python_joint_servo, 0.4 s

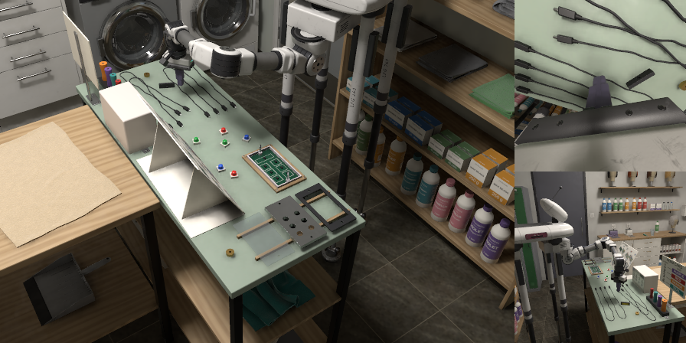R joints 12 107 96 105 75 81 46, 456 -440 72, 0 1 -100, 33 -94 -1, 0. Torso joints 625. Base. Camera 1744 911 1287, -59 -44 -68, -61 79 2
arm.servo_j([0.203, 1.862, 1.669, 1.829, 1.308, 1.416, 0.806])
arm.gripper.move(0.000)
torso.move(0.625)
base.move(0.000, 0.000, 0.000)

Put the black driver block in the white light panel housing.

arm.servo_j([0.593, 1.919, 1.862, 1.551, 1.379, 1.687, 0.469])
arm.gripper.move(0.045)
